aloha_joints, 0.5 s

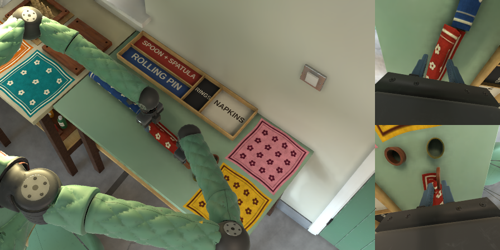R joints 88 82 -117 121 76 -62 -34, 545 -486 70, 1 7 -100, -97 25 0, 21. L joints 87 -4 -113 89 86 -67 -11, 618 -295 74, 0 0 -100, 97 -26 0, 47. Torso joints 734. Base. Camera -161 -813 1809, 43 19 -88, 42 -91 0
[1.521, -0.065, -1.968, 1.560, 1.509, -1.170, -0.185, 0.43, 1.535, 1.428, -2.046, 2.108, 1.325, -1.078, -0.588, 0.19, 0.734, 0.000, 0.000, 0.000]

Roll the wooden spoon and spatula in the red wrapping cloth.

[1.473, -0.191, -1.959, 1.394, 1.526, -1.186, -0.221, 0.37, 1.533, 1.460, -2.045, 2.115, 1.321, -1.081, -0.613, 0.27, 0.734, 0.000, 0.000, 0.000]
